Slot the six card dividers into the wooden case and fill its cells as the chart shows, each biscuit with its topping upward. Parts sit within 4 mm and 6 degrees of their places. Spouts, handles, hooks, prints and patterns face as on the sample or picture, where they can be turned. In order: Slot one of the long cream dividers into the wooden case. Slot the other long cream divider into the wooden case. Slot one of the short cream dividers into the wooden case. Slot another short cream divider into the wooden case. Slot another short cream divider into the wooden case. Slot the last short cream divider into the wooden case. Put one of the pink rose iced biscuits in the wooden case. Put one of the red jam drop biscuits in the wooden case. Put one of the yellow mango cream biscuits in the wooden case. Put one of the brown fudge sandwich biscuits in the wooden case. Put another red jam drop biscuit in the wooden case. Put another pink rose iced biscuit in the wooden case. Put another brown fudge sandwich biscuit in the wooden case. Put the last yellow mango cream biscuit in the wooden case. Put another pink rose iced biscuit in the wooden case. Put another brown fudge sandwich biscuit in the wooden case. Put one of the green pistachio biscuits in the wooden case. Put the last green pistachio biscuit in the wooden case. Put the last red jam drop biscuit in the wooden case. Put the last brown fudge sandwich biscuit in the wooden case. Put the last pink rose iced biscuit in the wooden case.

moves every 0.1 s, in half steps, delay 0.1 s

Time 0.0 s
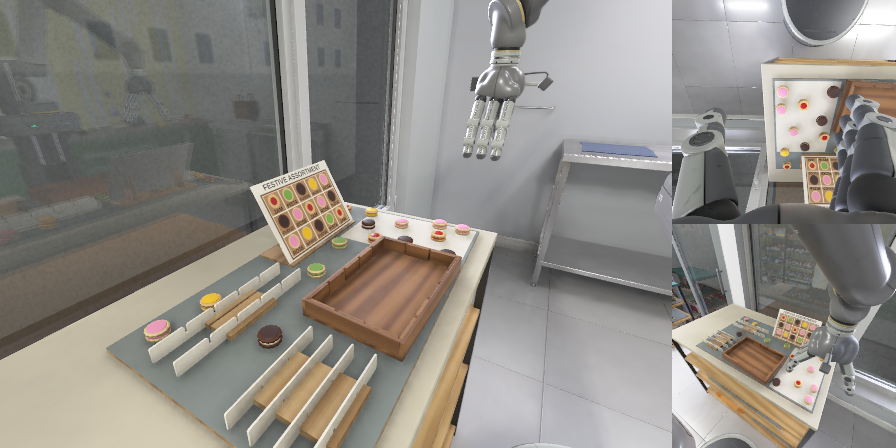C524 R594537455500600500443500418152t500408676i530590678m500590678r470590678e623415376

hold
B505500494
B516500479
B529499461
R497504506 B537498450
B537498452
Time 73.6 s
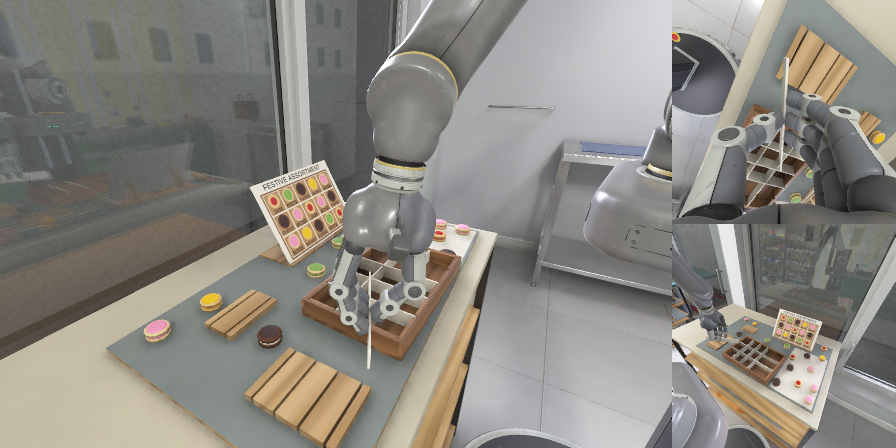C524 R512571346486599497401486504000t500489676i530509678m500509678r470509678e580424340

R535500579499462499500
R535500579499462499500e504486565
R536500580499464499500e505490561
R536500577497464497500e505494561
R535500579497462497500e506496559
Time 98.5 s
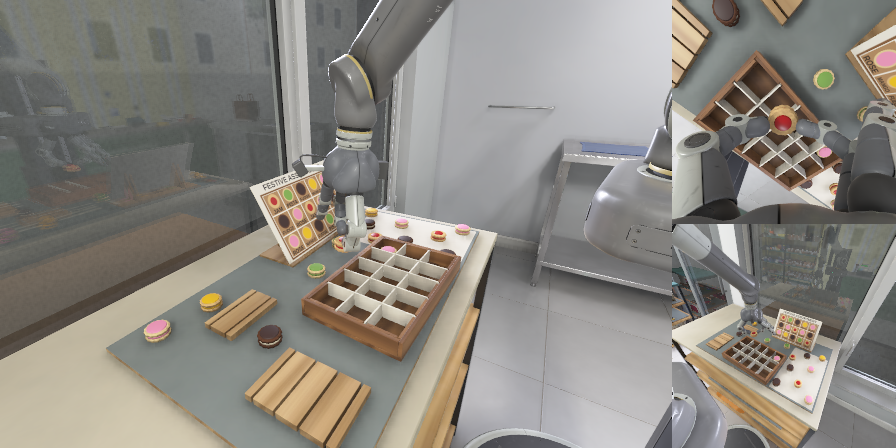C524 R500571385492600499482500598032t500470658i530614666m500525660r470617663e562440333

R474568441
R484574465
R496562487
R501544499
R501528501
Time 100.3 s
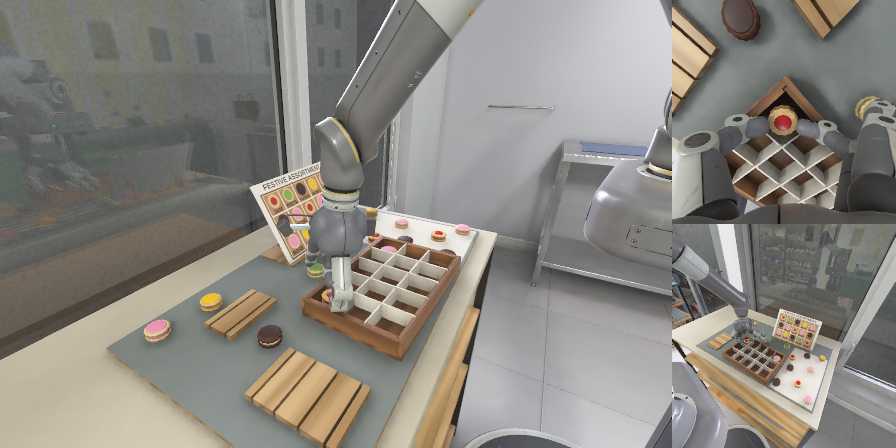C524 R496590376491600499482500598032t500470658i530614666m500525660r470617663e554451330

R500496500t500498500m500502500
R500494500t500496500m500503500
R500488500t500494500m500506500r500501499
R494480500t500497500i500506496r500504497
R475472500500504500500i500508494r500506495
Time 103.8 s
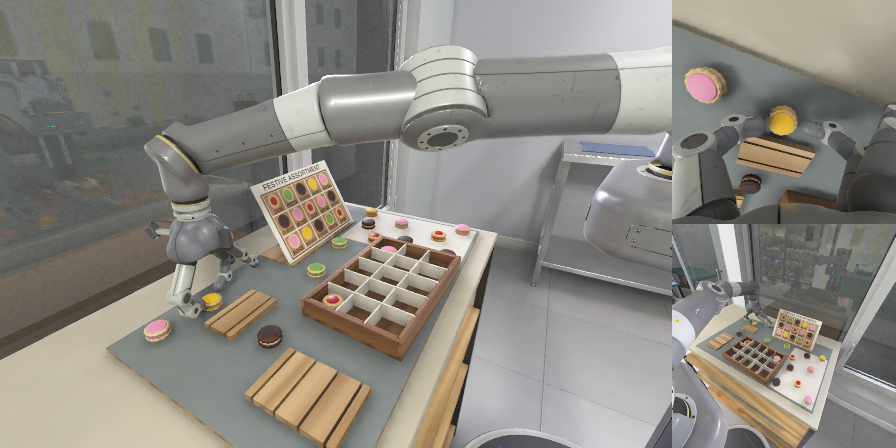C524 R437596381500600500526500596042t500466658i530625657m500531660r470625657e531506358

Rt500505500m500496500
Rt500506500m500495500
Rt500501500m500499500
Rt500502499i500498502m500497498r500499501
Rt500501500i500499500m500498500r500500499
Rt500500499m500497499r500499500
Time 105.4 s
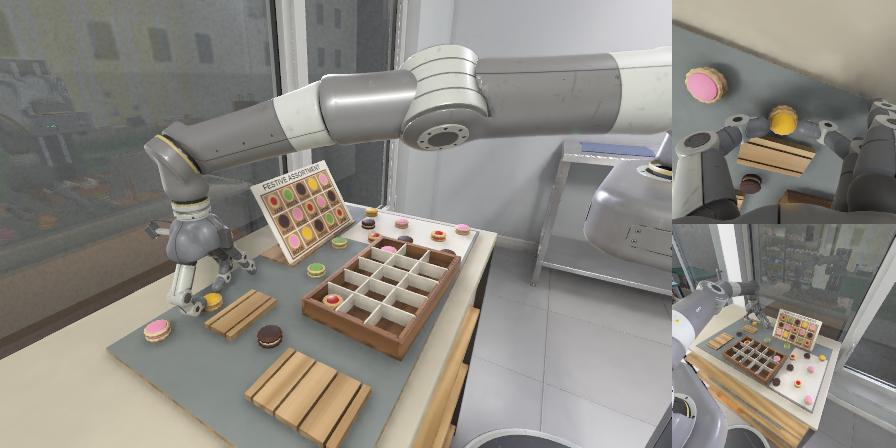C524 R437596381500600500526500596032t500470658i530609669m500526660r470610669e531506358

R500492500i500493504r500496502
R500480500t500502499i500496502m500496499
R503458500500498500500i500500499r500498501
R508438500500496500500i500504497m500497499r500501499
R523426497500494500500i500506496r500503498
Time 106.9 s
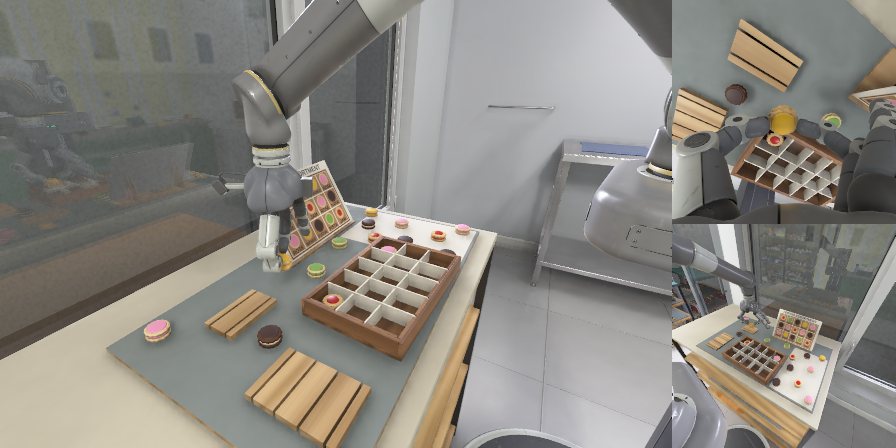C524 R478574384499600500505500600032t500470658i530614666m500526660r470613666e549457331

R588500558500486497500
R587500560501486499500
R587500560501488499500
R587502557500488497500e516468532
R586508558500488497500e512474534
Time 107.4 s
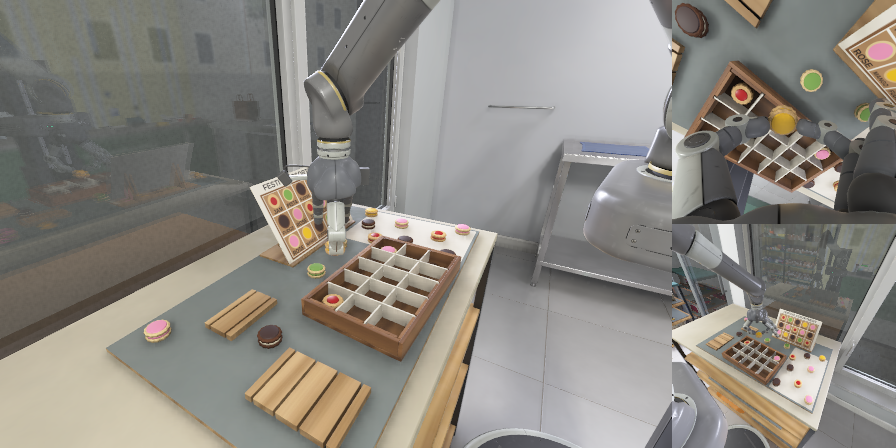C524 R502574399499600500492500600032t500470658i530614666m500526660r470614666e554445340

R581518557501488499500e508480541
R570534549501490499500e498492542
R554550536500492500500e485510538
R529552519e479520527
R509544506e480522514
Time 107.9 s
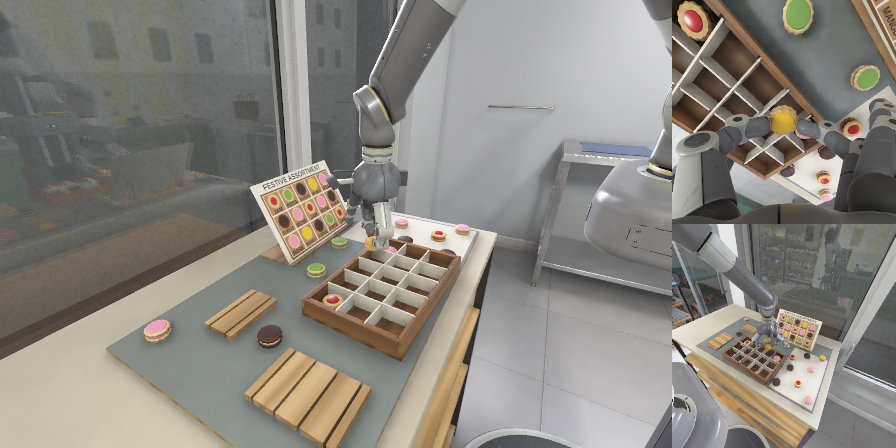C524 R521583412499600500482500598032t500470658i530614666m500526660r470614666e553445351

R503530500501500499500
R501520499
R500512500
hold
hold
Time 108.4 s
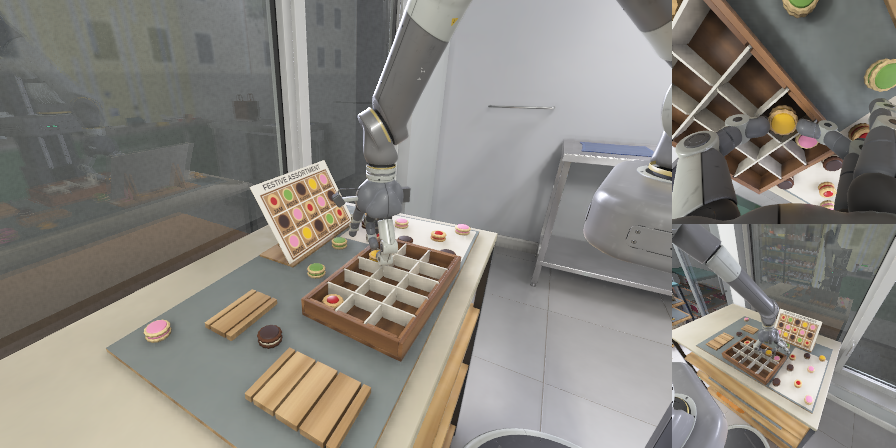C524 R521590412500600500482500598032t500470658i530614666m500526660r470614666e550448352

R500500500
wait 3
Rt500501500m500499499
R500498500t500501500m500499500
R500496500t500498500m500502500
R500494500t500497500m500503500
R500488500t500495500i500501499m500506500
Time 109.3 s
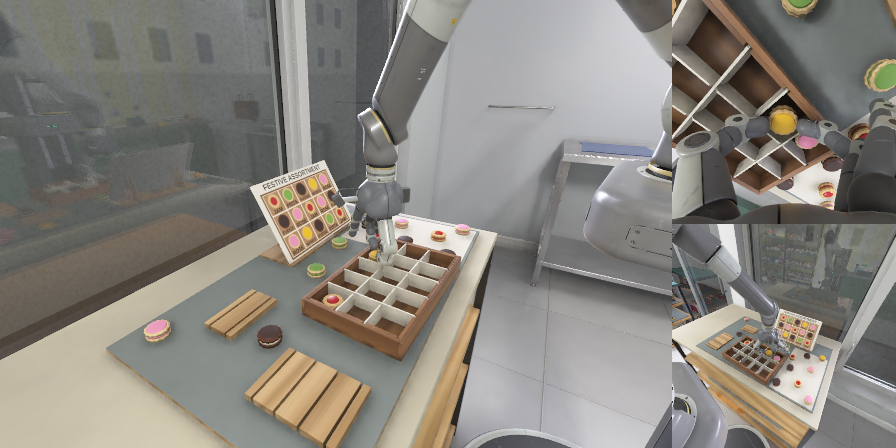C524 R521589412500600500482500598033t500470658i530614666m500526660r470614666e551448352

R500478506t500497500i500506496r500506496
R502472527500504500500i500508494r500508494
R502472552500510500500i500508494r500508494
R501480576500512500500i500505496r500505495
R501488593500516500500
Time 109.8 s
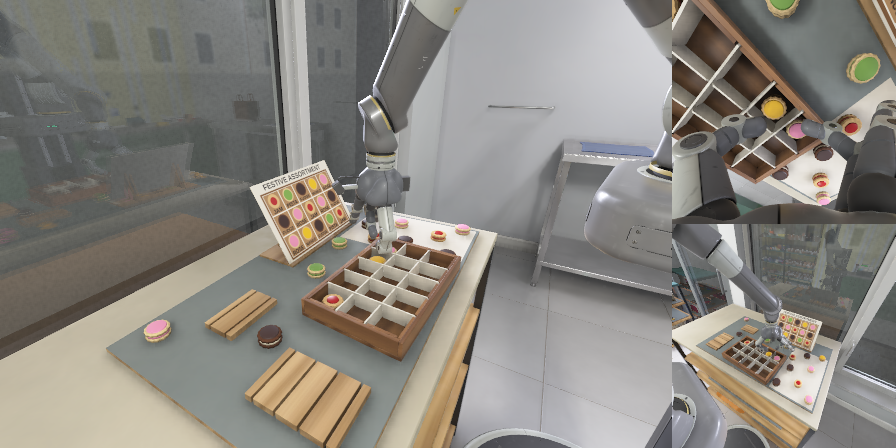C524 R521583420500600500487500599042t500466658i530622660m500532660r470622659e551446357

R501494602500518500500i500502498r500501499
R503498603500518500500i500502498r500503497
R503500603500518500500r500503497e480538564
R503502603500516500500i500503497r500505496e481540565
R501506602501516501500r500503497e485542567
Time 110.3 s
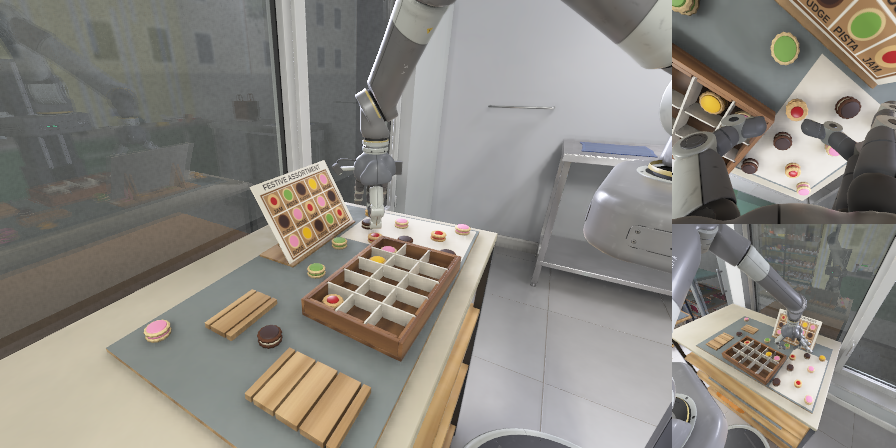C524 R522582448500600500504500600043t500466658i530622659m500532660r470619662e546456374

R501510599501518501500
R504518585501516501500i500504496r500505496
R502526566501512501500r500503497
R500528540
R500524517501502501500r500505496
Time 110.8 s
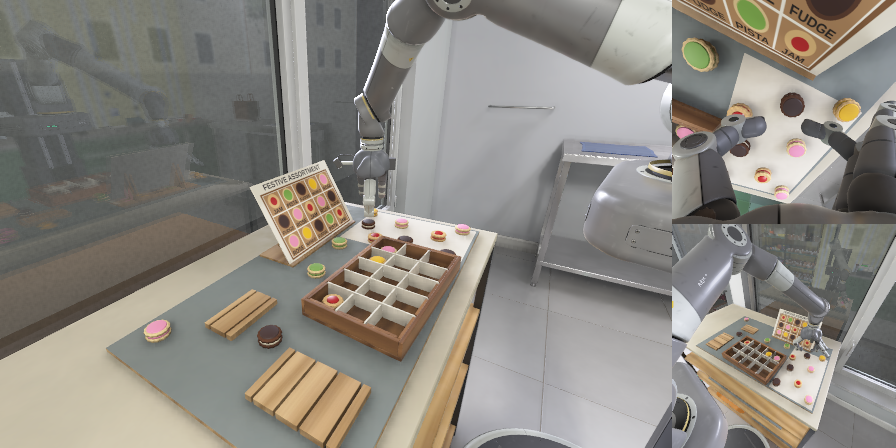C524 R523587471501600499517500599043t500466658i530622659m500532660r470620661e544467390

R500512503r500503497
R500502500
Rr500505496
Rr500505496
R499502499
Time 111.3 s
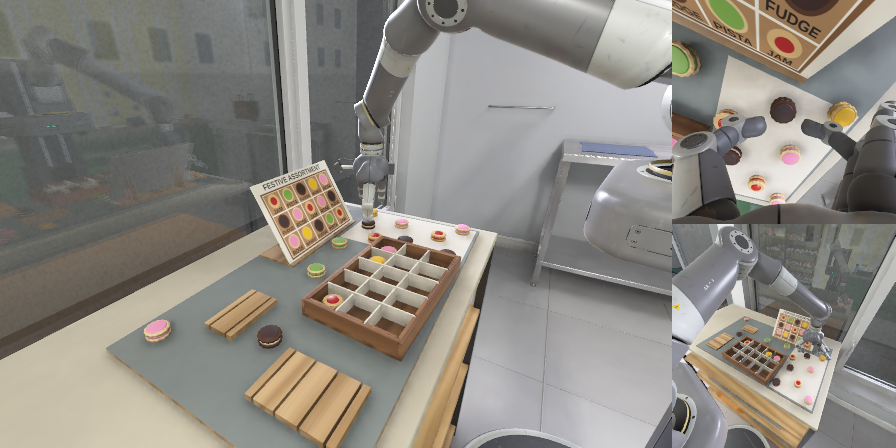C524 R523590472500600500517500598043t500466658i530622659m500532660r470620661e544468391

R497508500r500504497
R497516500
R499522501
R499522501
R500518500
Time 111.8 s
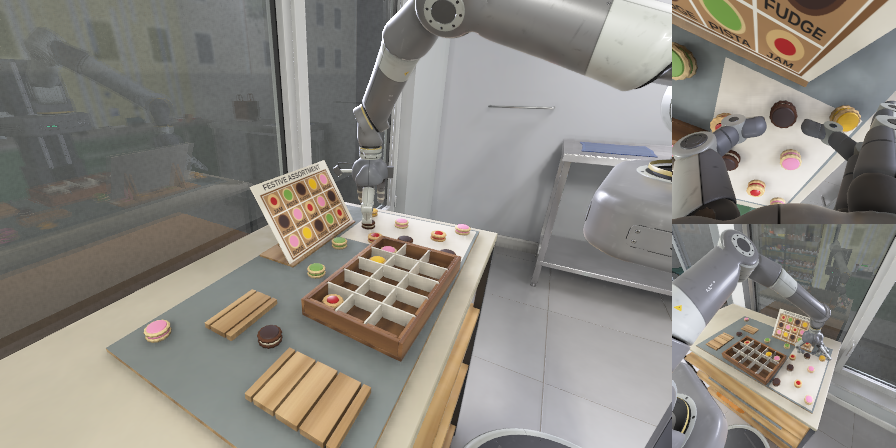C524 R522593472500600500517500598043t500466658i530622659m500532660r470624658e543471392

R500512500
R500508500
hold
hold
hold
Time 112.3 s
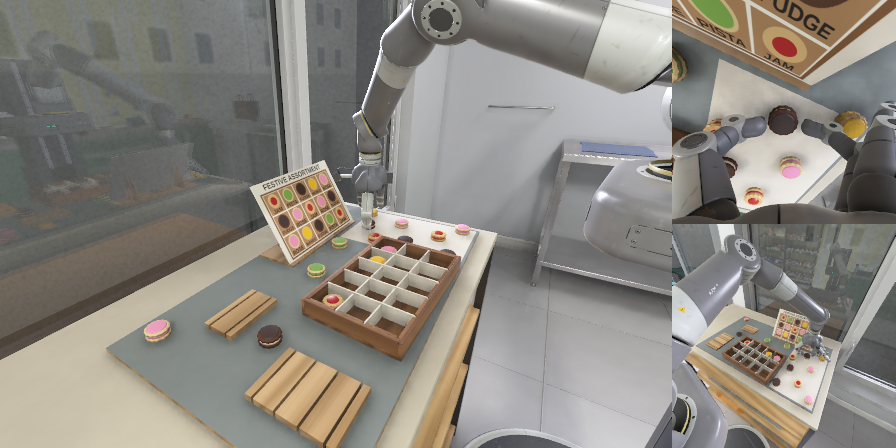C524 R522596472500600500517500598043t500466658i530622659m500532660r470624658e543472392

Rt500506500i500503497m500495500
hold
Rm500495500
Rt500501500i500503498m500498499r500500499
Rt500502499i500500499m500495498r500498502
Rt500498500i500503497m500499500r500501499
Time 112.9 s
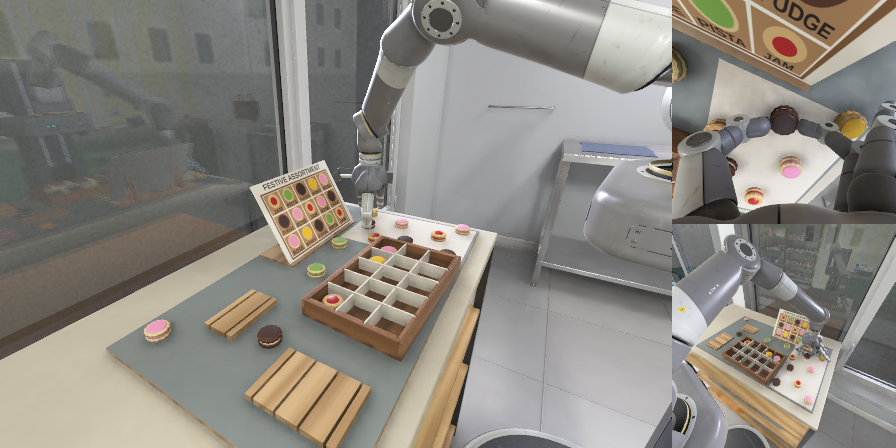C524 R522596472500600500517500598032t500471658i530622659m500527660r470621660e543472392

Rt500501499i500500499m500496499r500502498
Rt500503498i500495505m500493497r500498501
Rt500505498i500492506m500491497r500494505
Ri500492506m500492497r500493506
Rt500504499i500490507m500493498r500494504
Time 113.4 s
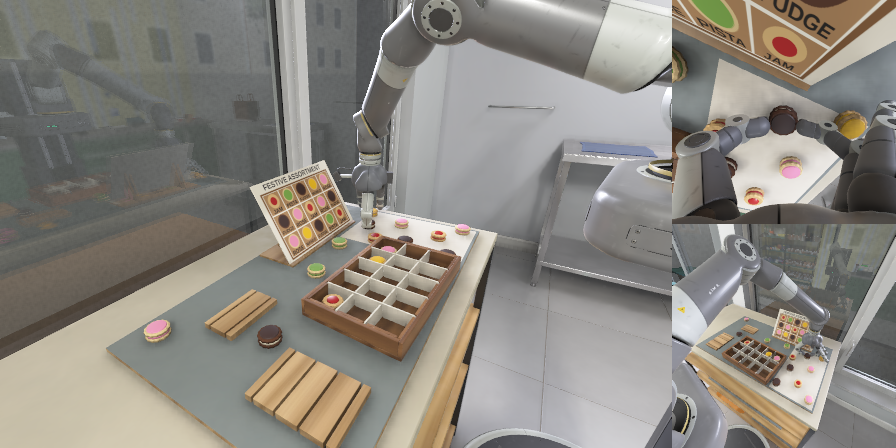C524 R522596472500600500517500598032t500470658i530614666m500526660r470614666e543472392

Ri500495503m500494498r500495504
Rt500503499r500496503
R500494500i500505497m500496498r500497502
R501484499t500502499i500508495r500501499
R503468497i500509494m500497499r500505497
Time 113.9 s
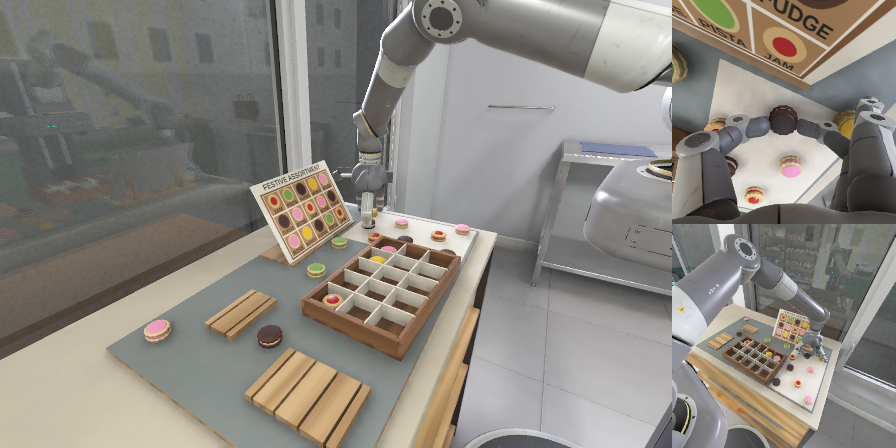C524 R522594472500600500517500598032t500470658i530608671m500526660r470608670e543471392

R503450494500496500500i500507495r500504497e505472483
R505436480500492500500i500505496r500503498
R514432457500488500500t500501499i500504497r500504497
R523438436499486499500i500504497
R530458418499486499500r500505496
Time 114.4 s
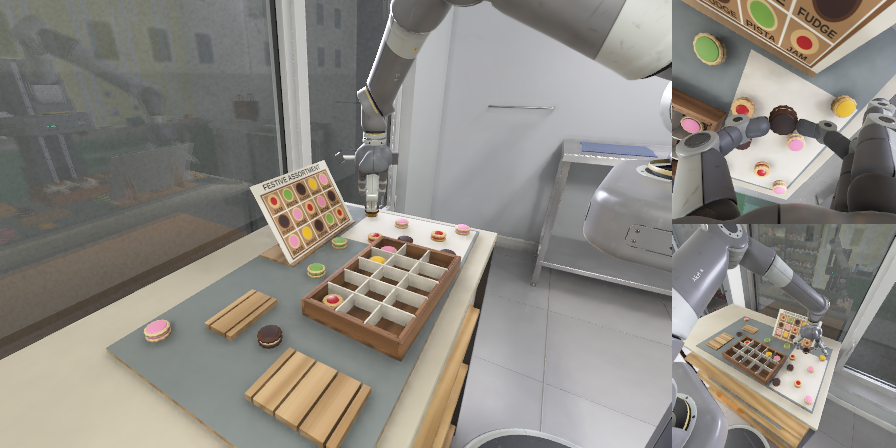C524 R525578463499600500509500600032t500470658i530615665m500525660r470615665e547456382

R534480408499484499500i500503497r500503497
R534492405499484499500m500498499e526450436
R534498405499486499500
R536502403499486499500
R534506402499484499500
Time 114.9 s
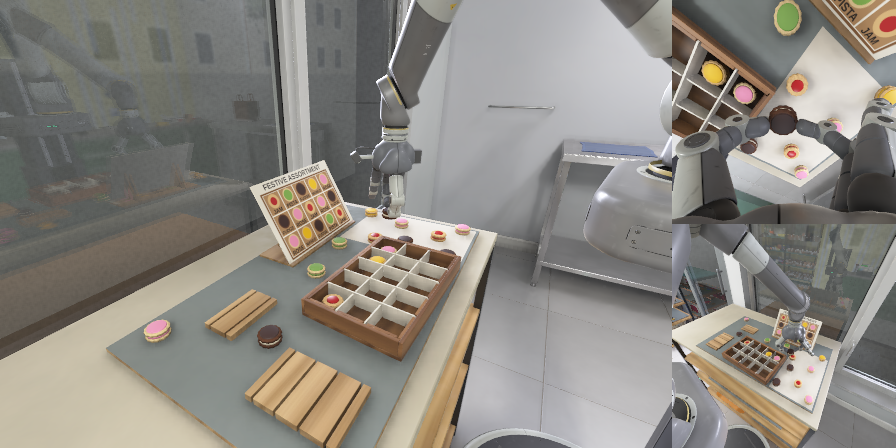C524 R535576437499600500495500600032t500470658i530612667m500525660r470613667e556441365

R534510405499484499500i500506495r500506495
R530522415499486499500
R525540432499488499500e501498476
R516548455499492499500e487512490
R508544480
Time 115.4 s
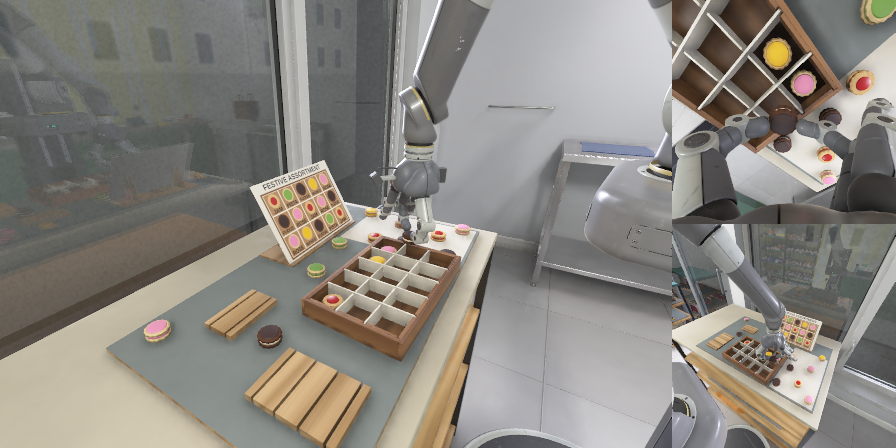C524 R542584416500600500482500598032t500470658i530613667m500525660r470613666e559437357

R503534497
R500524500
R500516500
R500508500
hold
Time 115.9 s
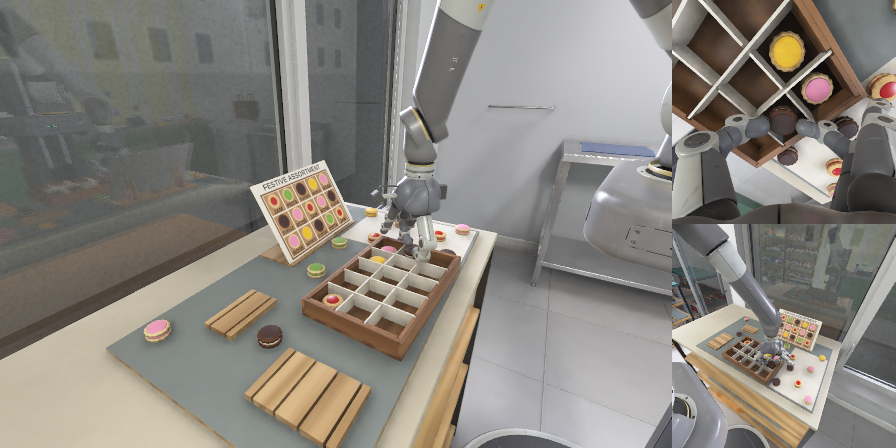C524 R542590416500600500482500598032t500470658i530613667m500525660r470613666e556440360

R500500500
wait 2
Rt500501500i500505496r500505497
R500498500i500502499m500499500r500502499
R500496500t500499500i500501500m500501500r500499500
R500494500t500498500m500503500r500498502
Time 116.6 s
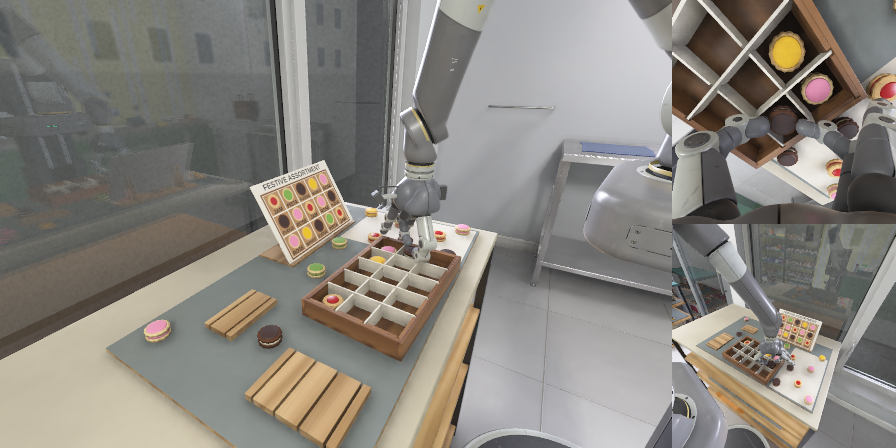C524 R542590416500600500482500598032t500470658i530614666m500525660r470616665e556440360

R501486501t500496500i500499501m500504500
R507478507t500496500i500505496m500506500r500505497
R523476528i500507494r500508494
R539478552i500507494r500508493
R553484574i500507494r500506495
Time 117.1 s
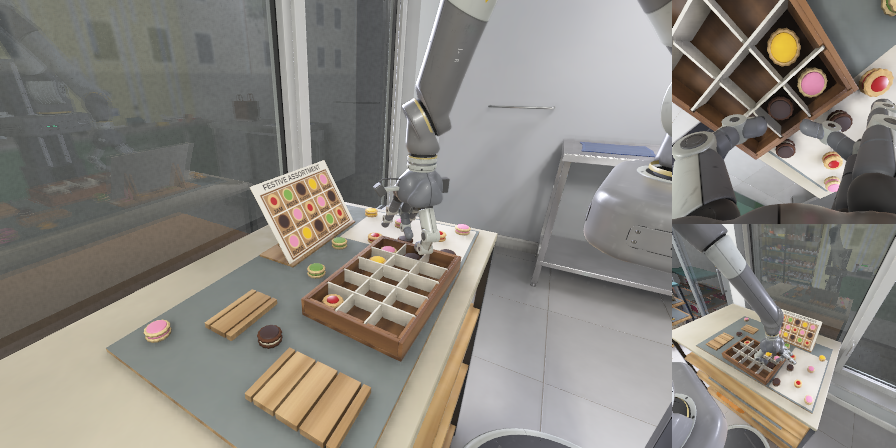C524 R545585420500600500482500598042t500466658i530618663m500531660r470619662e560437363

R562492586r500504496e504500565
R566500590i500504497e501508571
R566508587
R559514577r500501499
R549520564i500501499r500501499
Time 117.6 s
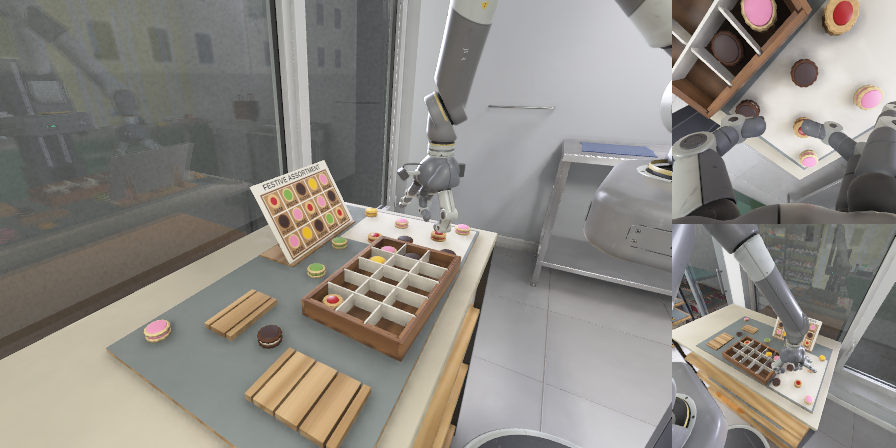C524 R562585443500600499482501598043t500465658i530624658m500532660r470624658e561439383

R530524541
R514524520
R504514507
R501504501
hold
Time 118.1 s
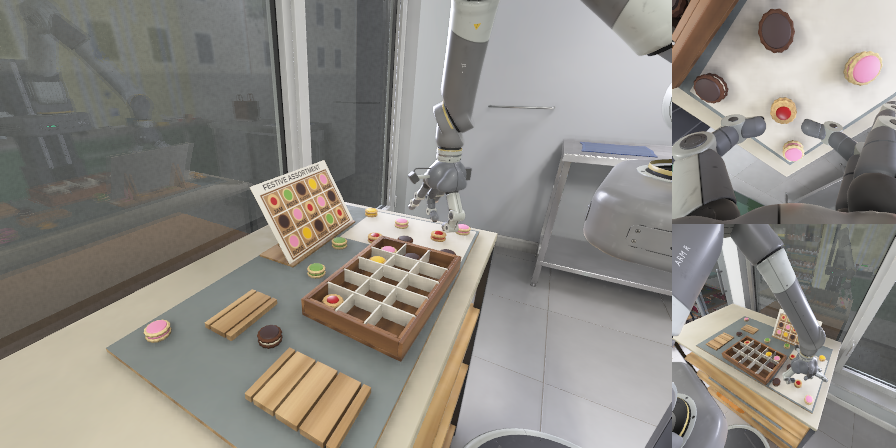C524 R568590451500600499482501598043t500465658i530623658m500532660r470624657e561442391

hold
hold
hold
R499508499
R499518499
R500522500
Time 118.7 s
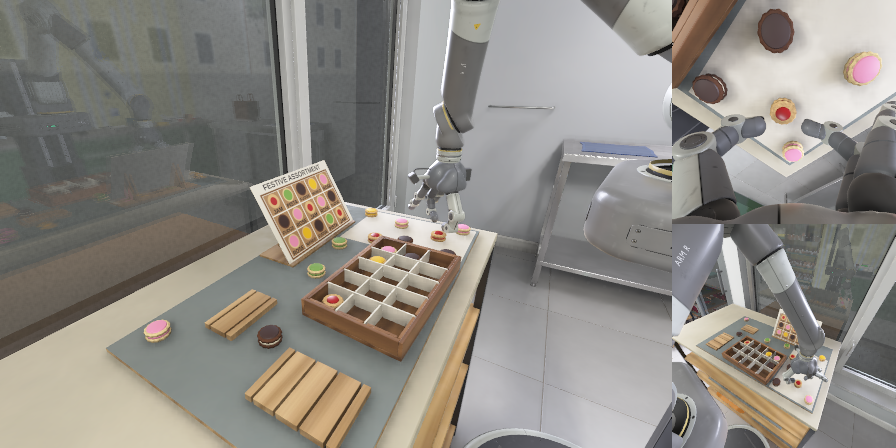C524 R568591450500600500482500598043t500465658i530623658m500532660r470624657e561443392

R500520500
R500518500
R500514500
hold
R500502500
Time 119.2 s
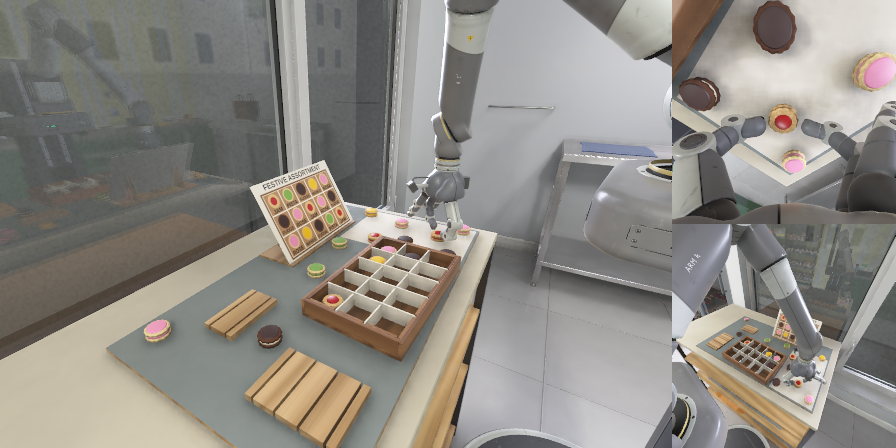C524 R568596451500600500482500598043t500465658i530623658m500532660r470624657e559446394

hold
hold
Rt500506500m500495500
hold
Rt500506500m500495500
Rt500501500i500501499m500498499r500500501
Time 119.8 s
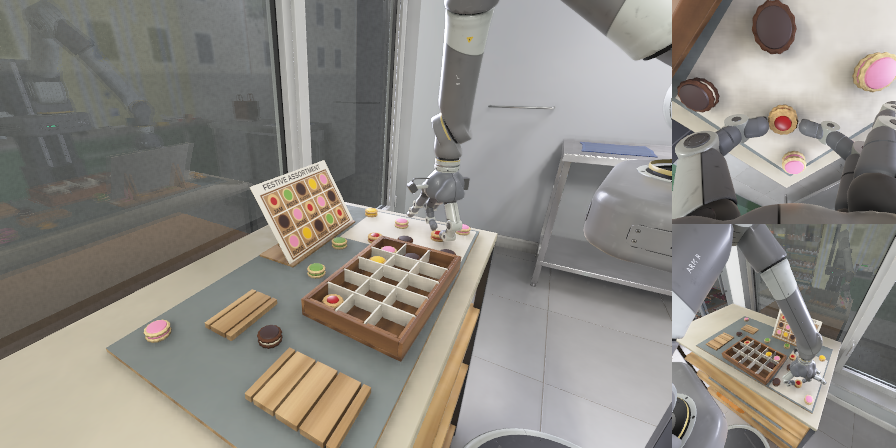C524 R568596451500600500482500598034t500470658i530623658m500528660r470624657e560446395

Rt500502499i500499501m500495498r500496504
Rt500498500i500502498m500499500r500500501
Rt500501499i500501499m500496499r500498502
Rt500503498i500497503m500493497r500496503
Rt500505498i500492506m500491497r500491507
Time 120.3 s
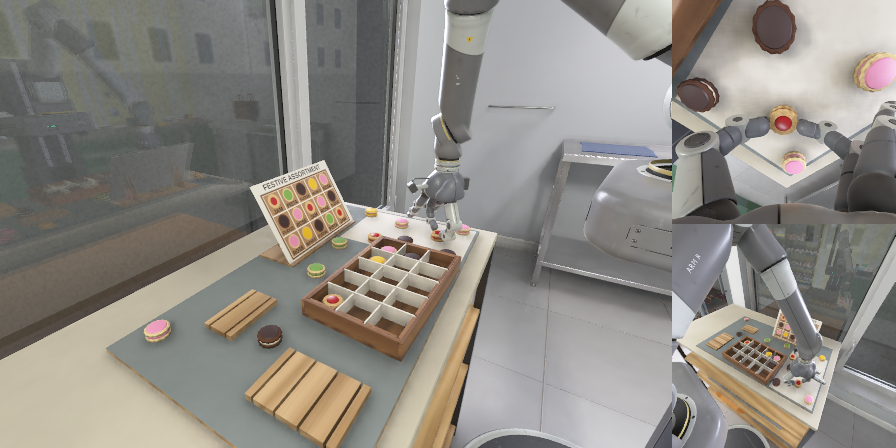C524 R568596451500600500482500598032t500470658i530622660m500526660r470621660e560446395

Ri500491507m500492497r500491507
Ri500492506r500494504
Rt500504499i500492505m500493498r500498502
Ri500492505m500494498
R500498500t500503499i500493504m500495498
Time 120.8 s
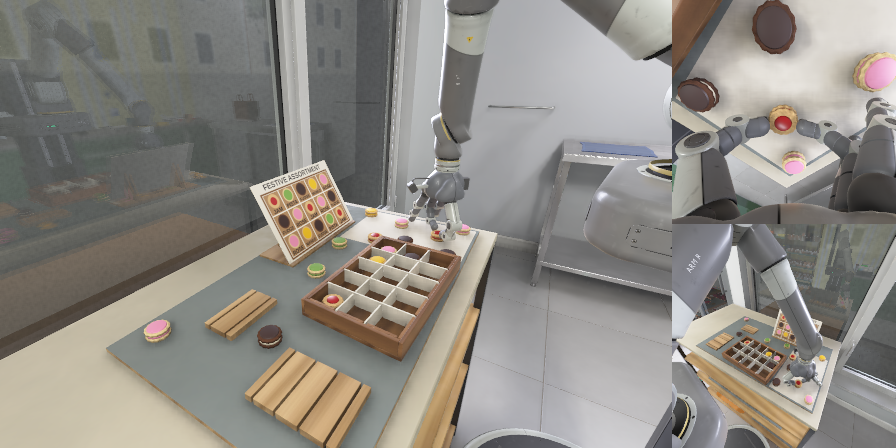C524 R568596451500600500482500598032t500470658i530608670m500526660r470608670e560446395

R500490500i500494503m500496498r500503498
R501478499t500502499i500497502
R497460494i500501500m500497499r500503497
R490446485i500504498r500504497e509470453
R478446459i500505497r500505496e508464432
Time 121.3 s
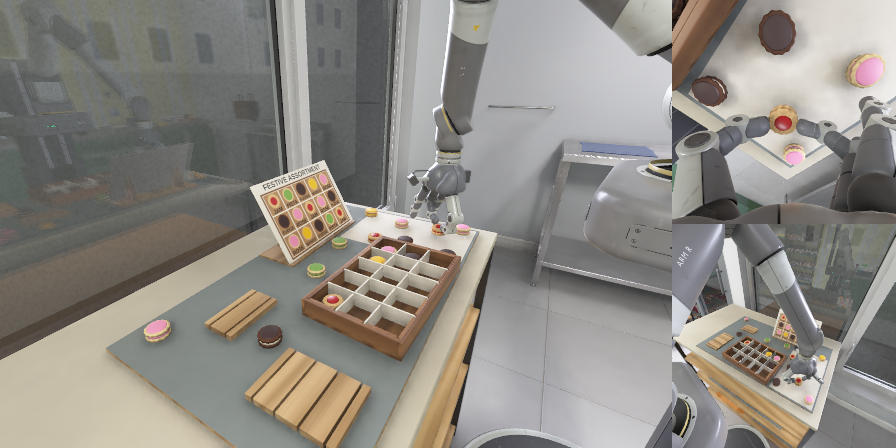C524 R567588449499600500482500598032t500470658i530605671m500526660r470610669e562441388

R467452434i500505496
R457468419t500501499i500504497r500506495
R454486413i500504497
R454498410
R458500409i500503498m500498499r500506495
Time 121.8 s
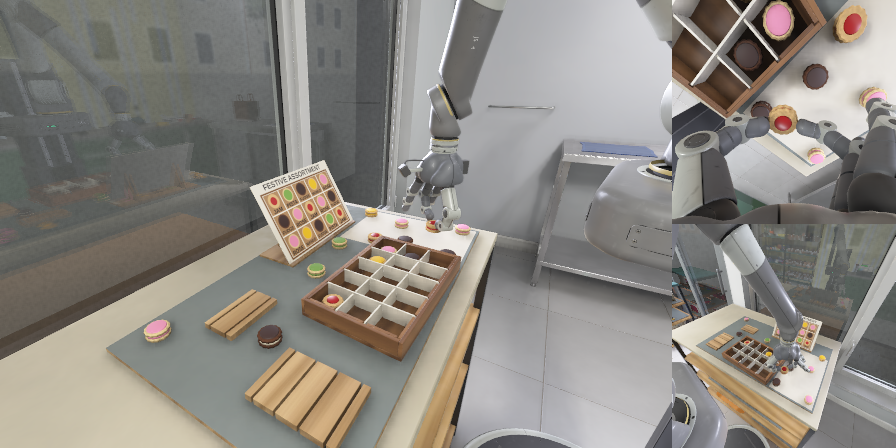C524 R556580428500600500483500598032t500470658i530611667m500525660r470612667e564433368

R469500411e508490432
R483502420
R502512438
R519522457
R518532479
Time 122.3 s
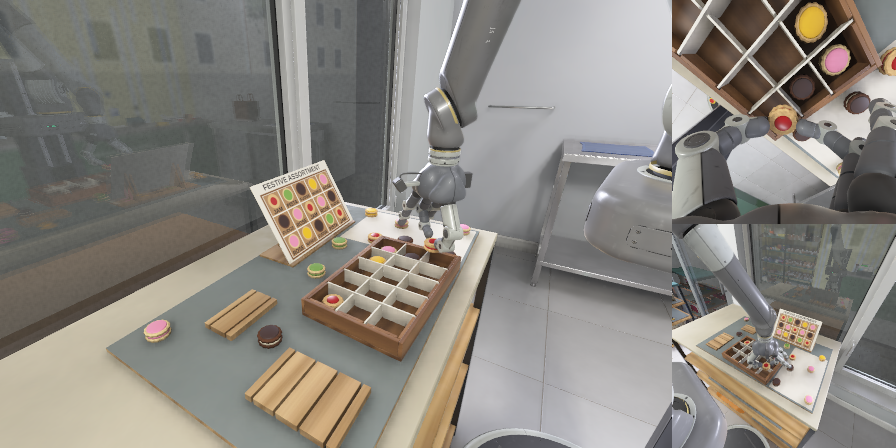C524 R553583408500600500483500598032t500470658i530613666m500526660r470613667e566431356

R508536494
R501530501
R499520501
R500510500
R500504500
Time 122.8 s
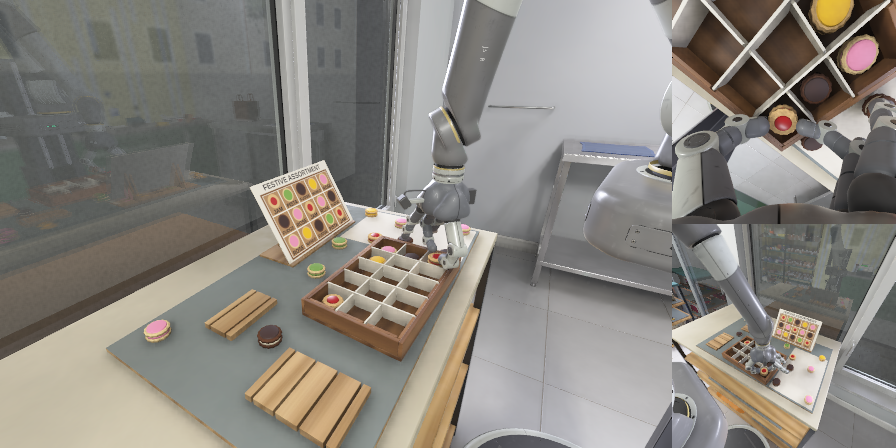C524 R554590407500600500483500598032t500470658i530613666m500526660r470613667e562434360

hold
hold
R500500500
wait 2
Rt500501500i500501499r500505496
R500498500i500501500m500499500r500502499
R500496500t500499500i500499500m500501500r500501500
R500494500t500498500i500499501m500503500
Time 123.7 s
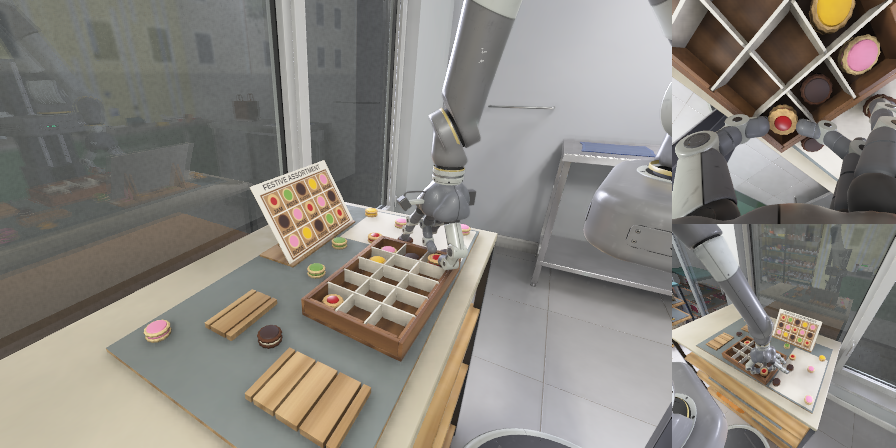C524 R554590407500600500482500598032t500470658i530615665m500526660r470614666e562434360

R501486501t500496500m500504500r500499501
R504478504t500496500i500506496m500506500r500505496
R516472524i500508494m500504500r500507494
R530470546i500508493r500508494
R545478569i500506495r500507494
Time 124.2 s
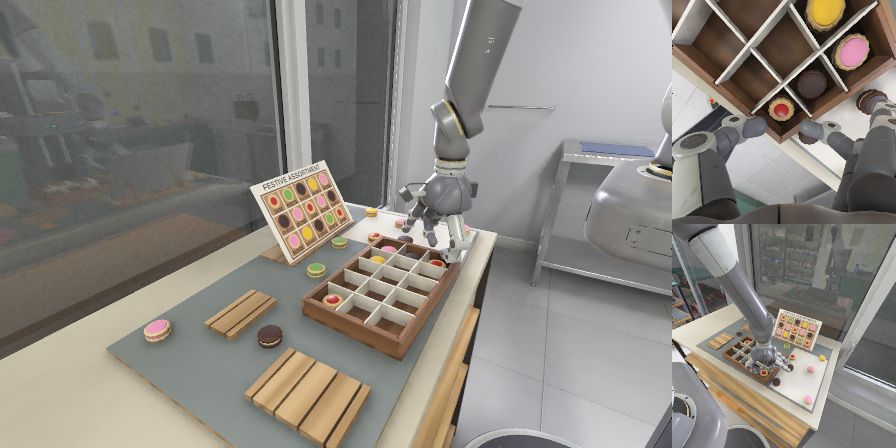C524 R556584411500600500482500598042t500466658i530619662m500531660r470618663e567430361

R553488583i500504496r500505495e502502555
R555496590r500504497
R556500591
R559500591i500505496
R558500590i500505496
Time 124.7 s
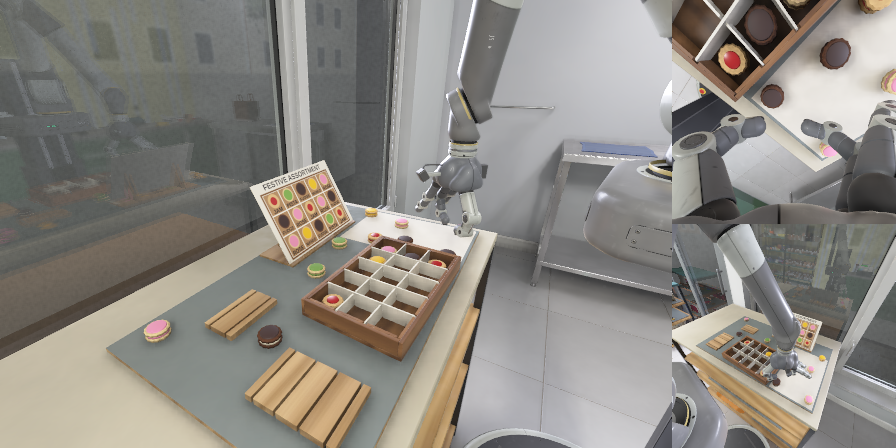C524 R571582434500600499482501598043t500465658i530620662m500532660r470625657e568432380

R556504588e502522569
R556510586t500501500e499528569
R549520576e502530569
R539528560
R523528536
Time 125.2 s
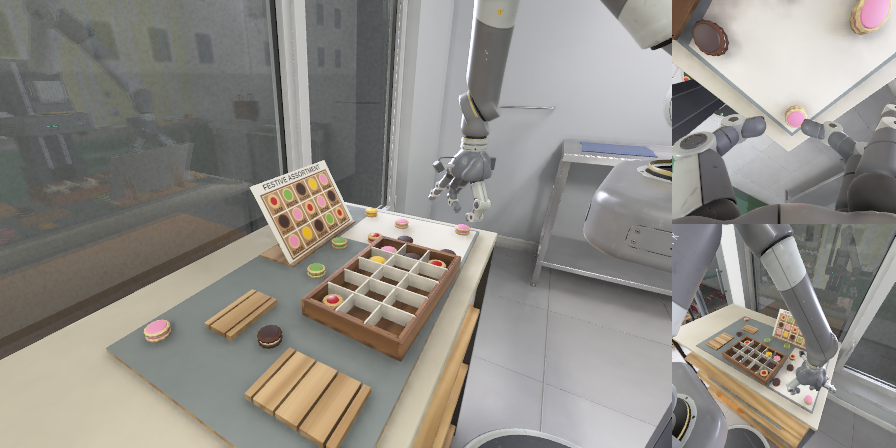C524 R586585457500600499482501598042t500466658i530624657m500532660r470625657e569440400

R510524515
R503514503
hold
hold
hold
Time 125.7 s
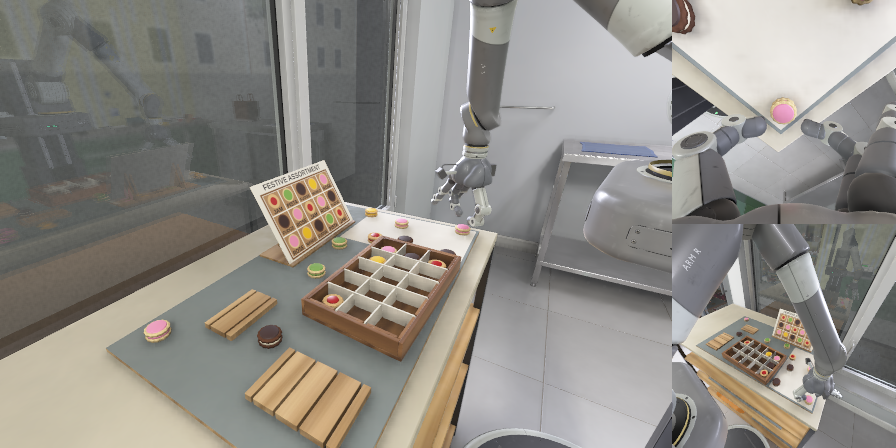C524 R588590460500600500482500598042t500466658i530625657m500532660r470625657e569442404

hold
R497508500
R497518500501500499500
R500522500
R500520500
R500516500
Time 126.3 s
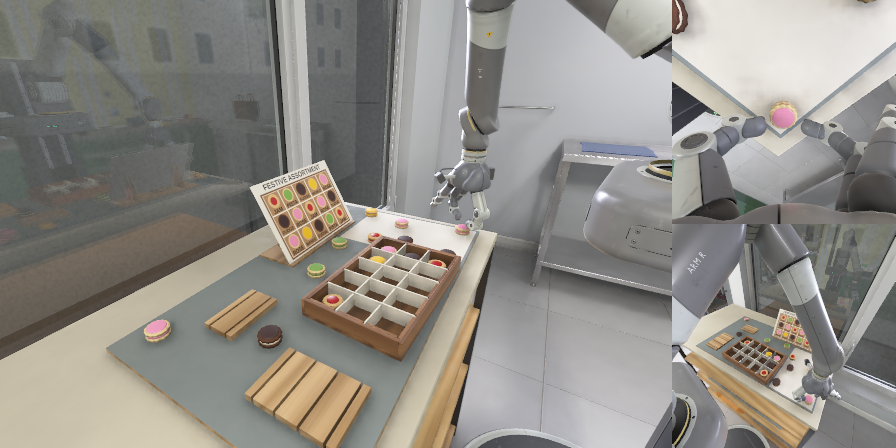C524 R588593460501600500483500598042t500466658i530625657m500532660r470625657e568445406

R500514500
hold
R500502500
hold
hold
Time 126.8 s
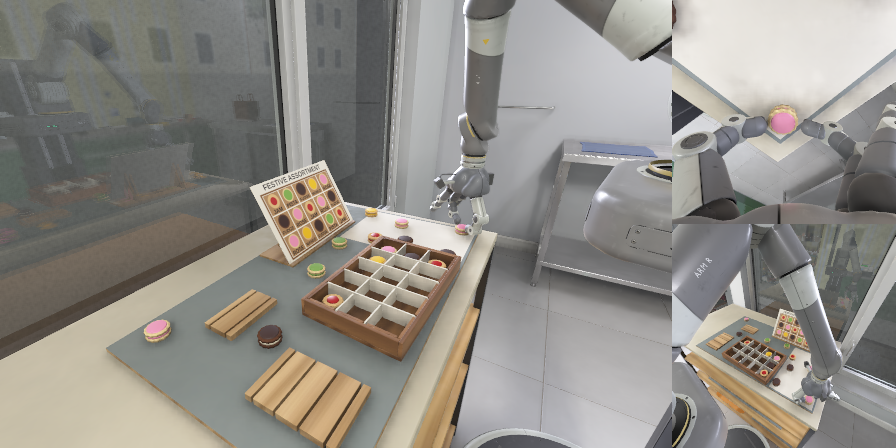C524 R588596460500600500482500598042t500466658i530625657m500532660r470625657e568446407

Rt500505500m500495500
Rt500506500
Rm500495500
Rt500502500i500499500m500497499r500499501
Rt500503499i500496503m500495498r500496504
Rt500505498i500493506m500492496r500493506
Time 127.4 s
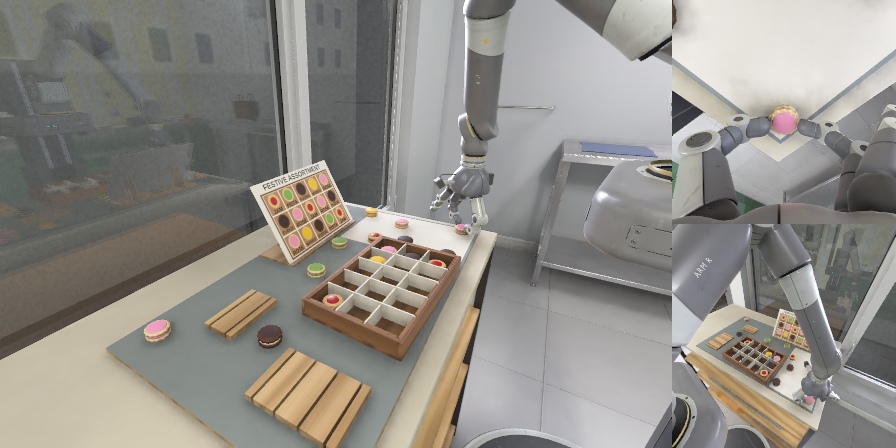C524 R588596460500600500482500598032t500471658i530623658m500527660r470624658e568446407

Ri500492506r500491507
Ri500492506m500491497r500490507
Ri500492506m500492497r500493505
Ri500492505m500493497
Rt500504498i500492505r500501499
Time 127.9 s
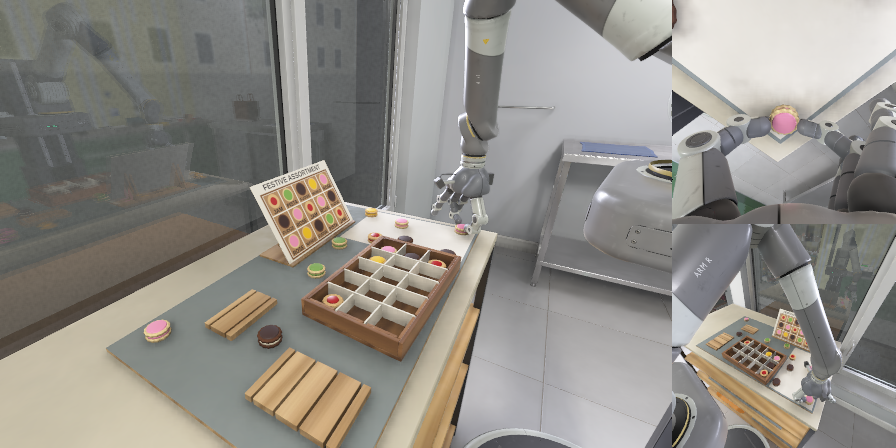C524 R588596460500600500482500598032t500471658i530611667m500527660r470606671e568446407

R500498500t500503498i500492505m500495498
R500488500i500492505r500504497
R500474500t500502499i500495503m500496499r500507495
R494454494i500499500m500497499r500509494
R483436483i500504497r500510493
